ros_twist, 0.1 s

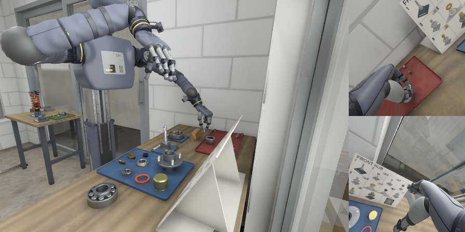R 568 -101 418, 0 0 -100, 100 0 0, 96, tips 15 -12 123, 21 106 124, 4 106 125, -13 107 122, -28 104 102. L 463 359 121, 1 0 -100, -100 -7 -1, 3, tips 15 -35 125, 15 -61 126, 7 -44 68, -10 -41 60, -22 -41 55. Base. Camera 965 -471 426, -64 72 -24, 74 67 2

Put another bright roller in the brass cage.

right_twist: {linear: {x: 0.000, y: 0.000, z: 0.000}, angular: {x: 0.00, y: 0.00, z: 0.00}}
right_gripper: {position: 0.096}
right_thumb: {thumb_x: 0.000, thumb_y: 0.000, thumb_z: 0.000}
right_index: {index_x: 0.000, index_y: 0.000, index_z: 0.000}
right_middle: {middle_x: 0.000, middle_y: 0.000, middle_z: 0.000}
right_ring: {ring_x: 0.000, ring_y: 0.000, ring_z: 0.000}
right_little: {little_x: 0.000, little_y: 0.000, little_z: 0.000}
left_twist: {linear: {x: -0.284, y: -0.054, z: 0.053}, angular: {x: 0.01, y: -0.01, z: 0.51}}
left_gripper: {position: 0.000}
left_thumb: {thumb_x: 0.000, thumb_y: 0.000, thumb_z: 0.000}
left_index: {index_x: 0.000, index_y: 0.000, index_z: 0.000}
left_middle: {middle_x: 0.000, middle_y: 0.000, middle_z: 0.000}
left_ring: {ring_x: 0.000, ring_y: 0.000, ring_z: 0.000}
left_little: {little_x: 0.000, little_y: 0.000, little_z: 0.000}
cmd_vel: {linear: {x: 0.000, y: 0.000}, angular: {z: 0.00}}
